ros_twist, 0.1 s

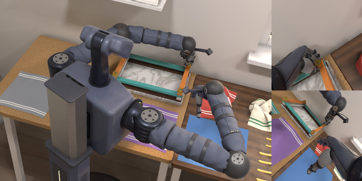R 405 -245 932, 0 0 -100, 74 67 0, 96, tips 15 -12 123, 21 106 124, 4 106 125, -13 107 122, -28 104 102. L 682 -29 869, 0 0 -100, -92 -39 0, 2, tips 2 -35 124, 28 -59 125, 7 -45 70, -10 -41 62, -22 -41 56. Base. Camera -755 -732 2144, 59 42 -69, 63 -77 8

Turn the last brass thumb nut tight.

right_twist: {linear: {x: 0.000, y: 0.000, z: 0.000}, angular: {x: 0.00, y: 0.00, z: 0.00}}
right_gripper: {position: 0.096}
right_thumb: {thumb_x: 0.000, thumb_y: 0.000, thumb_z: 0.000}
right_index: {index_x: 0.000, index_y: 0.000, index_z: 0.000}
right_middle: {middle_x: 0.000, middle_y: 0.000, middle_z: 0.000}
right_ring: {ring_x: 0.000, ring_y: 0.000, ring_z: 0.000}
right_little: {little_x: 0.000, little_y: 0.000, little_z: 0.000}
left_twist: {linear: {x: 0.000, y: 0.000, z: 0.000}, angular: {x: 0.00, y: 0.00, z: 0.00}}
left_gripper: {position: 0.000}
left_thumb: {thumb_x: -0.057, thumb_y: 0.091, thumb_z: 0.016}
left_index: {index_x: 0.051, index_y: -0.088, index_z: 0.025}
left_middle: {middle_x: 0.000, middle_y: 0.000, middle_z: 0.000}
left_ring: {ring_x: 0.000, ring_y: 0.000, ring_z: 0.000}
left_little: {little_x: 0.000, little_y: 0.000, little_z: 0.000}
cmd_vel: {linear: {x: 0.000, y: 0.000}, angular: {z: 0.00}}
